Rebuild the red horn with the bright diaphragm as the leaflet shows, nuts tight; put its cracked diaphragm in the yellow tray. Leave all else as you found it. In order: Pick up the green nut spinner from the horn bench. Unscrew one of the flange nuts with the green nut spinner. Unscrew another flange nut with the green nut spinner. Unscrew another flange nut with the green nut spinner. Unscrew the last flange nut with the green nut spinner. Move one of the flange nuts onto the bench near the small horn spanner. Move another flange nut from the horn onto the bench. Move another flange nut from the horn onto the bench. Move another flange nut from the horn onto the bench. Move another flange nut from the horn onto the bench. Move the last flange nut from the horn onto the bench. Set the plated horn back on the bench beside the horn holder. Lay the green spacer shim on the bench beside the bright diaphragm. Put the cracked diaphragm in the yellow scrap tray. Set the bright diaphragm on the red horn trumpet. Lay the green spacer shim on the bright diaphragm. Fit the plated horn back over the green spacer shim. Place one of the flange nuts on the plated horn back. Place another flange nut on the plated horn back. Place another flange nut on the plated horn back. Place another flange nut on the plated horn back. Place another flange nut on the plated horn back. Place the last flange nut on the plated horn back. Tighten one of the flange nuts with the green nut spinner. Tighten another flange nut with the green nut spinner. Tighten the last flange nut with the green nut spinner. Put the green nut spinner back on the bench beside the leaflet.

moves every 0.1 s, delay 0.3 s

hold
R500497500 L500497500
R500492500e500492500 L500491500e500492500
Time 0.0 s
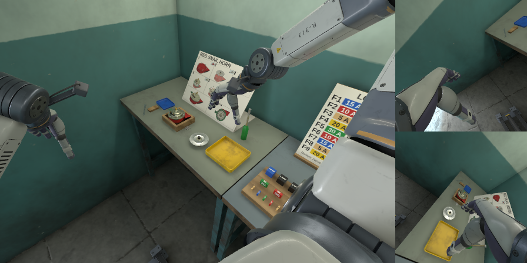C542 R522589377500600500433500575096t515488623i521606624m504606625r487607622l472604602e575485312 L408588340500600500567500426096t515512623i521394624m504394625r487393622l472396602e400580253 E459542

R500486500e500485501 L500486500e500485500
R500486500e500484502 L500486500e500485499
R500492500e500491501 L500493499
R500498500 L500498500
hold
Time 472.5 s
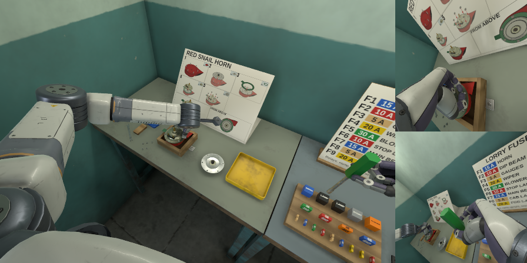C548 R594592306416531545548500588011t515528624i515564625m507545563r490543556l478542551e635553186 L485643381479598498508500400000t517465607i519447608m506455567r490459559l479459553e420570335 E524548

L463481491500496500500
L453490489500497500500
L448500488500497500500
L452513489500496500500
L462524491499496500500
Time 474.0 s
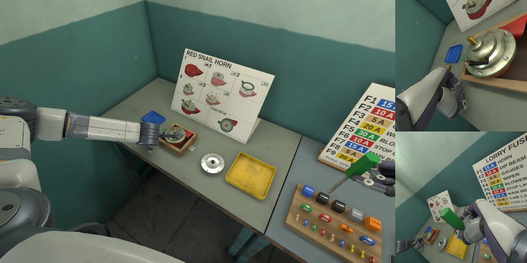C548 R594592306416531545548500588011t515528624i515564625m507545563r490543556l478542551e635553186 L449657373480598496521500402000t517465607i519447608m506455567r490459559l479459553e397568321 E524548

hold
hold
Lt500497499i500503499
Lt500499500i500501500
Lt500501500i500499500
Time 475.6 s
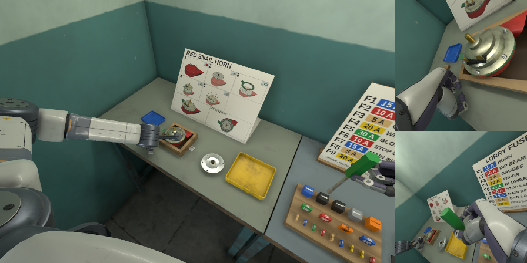C548 R594592306416531545548500588011t515528624i515564625m507545563r490543556l478542551e635553186 L449659372480598496521500402006t517467606i518438608m506455571r490459564l479461559e397568322 E524548

L500495500m500501501
L500488500m500501501
L500481500
L500472500m500501501
L500465500
L500462499e490483495
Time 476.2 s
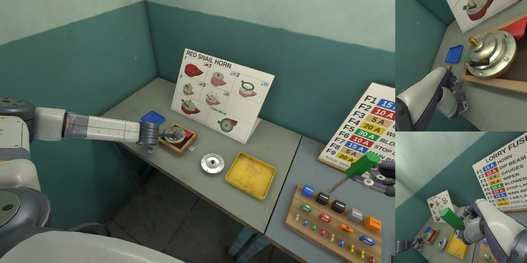C548 R594592306416531545548500588011t515528624i515564625m507545563r490543556l478542551e635553186 L449655372480598496520500402005t517467606i518438608m506456573r490460566l479461559e396568321 E524548

L500462500
L500470500
L500480500
L500490500
hold
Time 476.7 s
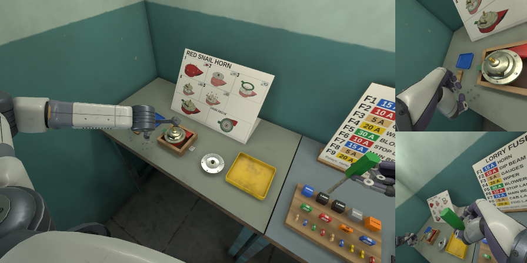C547 R594592306416531545548500588011t515528624i515564625m507545563r490543556l478542551e635553186 L449637372480598496521501402004t517467606i518439608m506457574r490460566l479461559e392561319 E524548

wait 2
Lt500501501i500499502m500500501
Lt501508509i499490511m499499511
Lt501521517i500475517m498487533
Lt500535516i504463513m498458547
Lt500535508i505471505m500446538
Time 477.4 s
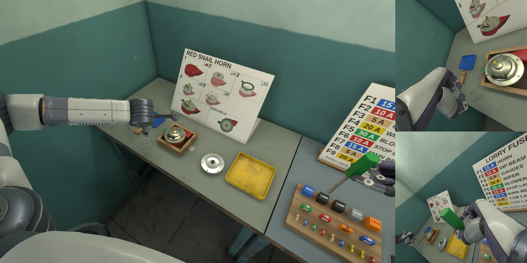C548 R594592306416531545548500588011t515528624i515564625m507545563r490543556l478542551e635553186 L449634372480598496521500402005t517468607i518438610m506457575r490460566l479461559e391559318 E524548

Lt498524500i505485500m502452516
Lt497511498i503493499m502473502
hold
hold
hold
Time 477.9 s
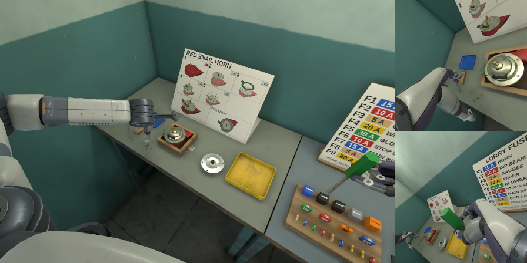C548 R594592306416531545548500588011t515528624i515564625m507545563r490543556l478542551e635553186 L449634372480598496521500402096t517510624i522397625m506401626r490460566l479461559e391559318 E524548

L502496501500501499500t500489502i501511501m500511500
L506492502500502498500m500512500
L516488505501504495500t500493501i500509500m500511500
L528488508501507493500t500497499
L540492512501509491500t500498500
L547497514501510490500t500501500i500499500
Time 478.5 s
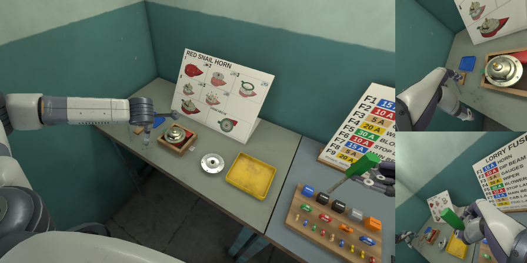C548 R594592306416531545548500588011t515528624i515564625m507545563r490543556l478542551e635553186 L450632373481598496519500402085t515504625i524405626m506403626r490460566l479461559e391559318 E524548

L544503513501509491500t500495501i500503500m500503500r500500499l500500499e520505516
L535505511500507493500t500498500i500500499m500500499r500500501l500500501e516502513
L521506507500504495500t500497500i500501500m500501499r499500500l500500499
L509506502500502497500t500501499i500498500m500498500r500500501l500500501
L502504500
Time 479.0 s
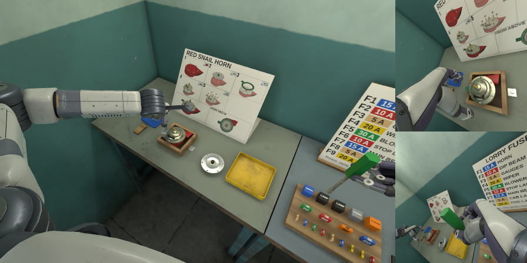C548 R594593306416531545548500588011t515528624i515564625m507545563r490543556l478542551e634553186 L468629378494600499506500400079t515502625i524407626m506407626r490460566l479461559e397560324 E524548

hold
hold
L500500500
hold
L500502500
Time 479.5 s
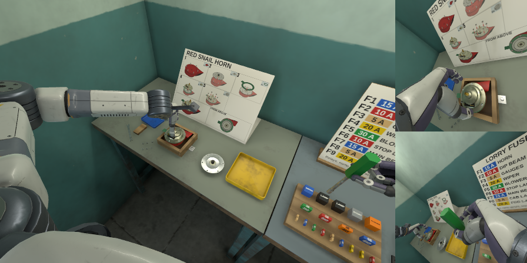C548 R594593306416531545548500588011t515528624i515564625m507545563r490543556l478542551e635553186 L476632381500600500501500400077t515499624i524407625m506407625r490460566l479461560e400561326 E524548

L500506500
L500513500
L500518500
L501520500
L500519500
L500515500
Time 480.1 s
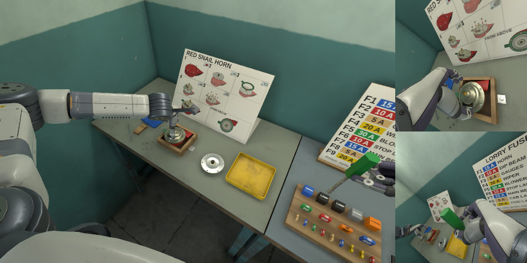C548 R594593306416531545548500588011t515528624i515564625m507545563r490543556l478542551e635553186 L476635381500600500501500400077t515499624i524407625m506407625r490460566l479461560e401562326 E524548

L500509499
L500504500
hold
hold
hold
